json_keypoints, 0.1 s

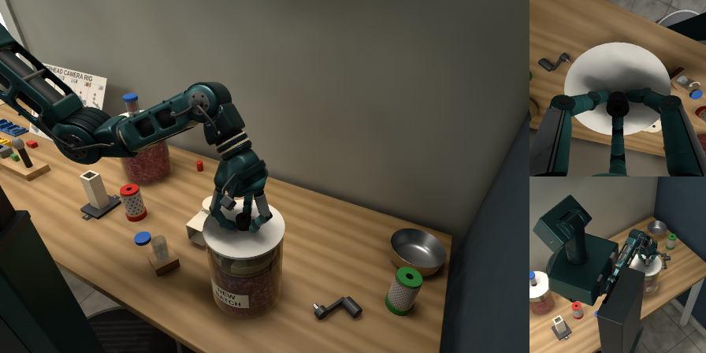R -54 -510 221, 0 0 -100, 67 74 0, 34, tips 0 -25 152, 22 13 152, -22 13 152. Base. Camera -533 -532 671, 81 -3 -58, -4 -100 0
{"arm": {"points": [-53.4, -510.4, 341.3, -72.0, -530.1, 221.3, -35.5, -490.2, 221.2], "thumb": [0.0, -25.3, 151.8], "index": [21.9, 12.7, 151.8], "middle": [-21.9, 12.6, 151.8]}, "base": [0.0, 0.0, 0.000]}

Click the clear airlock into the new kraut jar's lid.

{"arm": {"points": [-53.4, -510.5, 342.8, -74.3, -532.8, 222.9, -33.3, -487.9, 222.8], "thumb": [0.0, -28.8, 152.3], "index": [24.6, 14.1, 151.8], "middle": [-24.5, 14.1, 151.8]}, "base": [-0.2, 0.0, 0.000]}
